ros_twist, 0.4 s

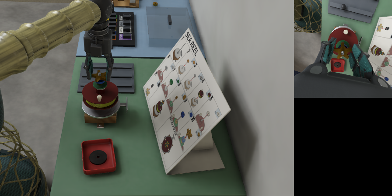R 590 86 182, -1 0 -100, 98 20 -1, 49. Camera 926 -758 881, -15 73 -67, 97 25 6

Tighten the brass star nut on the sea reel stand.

twist: {linear: {x: 0.014, y: -0.001, z: 0.000}, angular: {x: -0.02, y: 0.01, z: -2.08}}
gripper: {position: 0.040}
